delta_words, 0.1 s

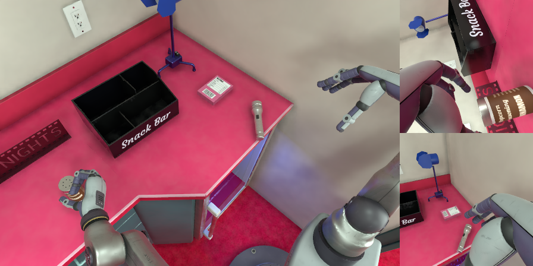R 326 474 395, -55 84 -4, -2 3 100, 106, tips 16 -12 136, 28 115 137, 6 116 138, -18 116 134. L -340 732 292, -87 33 36, -33 13 -93, 42, tips 17 -7 137, 26 -95 138, 5 -36 98, -11 -30 88. Camera 851, 3 84 55, 100 -3 0

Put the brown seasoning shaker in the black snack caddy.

R right 0 L left 13 down 12 away 5 tipaway 0 open 1t500501500i500499500m500500501r500500501
